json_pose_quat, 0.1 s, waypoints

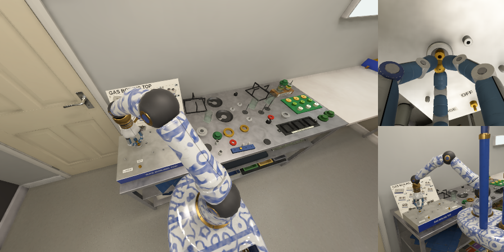R 484 293 975, 0 -1 -100, -88 -47 0, 9, tips 0 -14 146, 10 5 147, -12 6 146. Base. Camera 13 128 1595, 61 -19 -77, -31 -95 0
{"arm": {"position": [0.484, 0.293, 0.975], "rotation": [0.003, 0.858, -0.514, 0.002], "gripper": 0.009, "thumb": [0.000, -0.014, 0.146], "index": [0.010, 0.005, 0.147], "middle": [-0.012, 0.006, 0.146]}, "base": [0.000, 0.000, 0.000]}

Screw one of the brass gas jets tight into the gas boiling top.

{"arm": {"position": [0.484, 0.294, 0.972], "rotation": [-0.001, 0.867, -0.499, 0.001], "gripper": 0.001, "thumb": [-0.001, -0.004, 0.141], "index": [0.001, -0.001, 0.142], "middle": [-0.002, -0.001, 0.139]}}
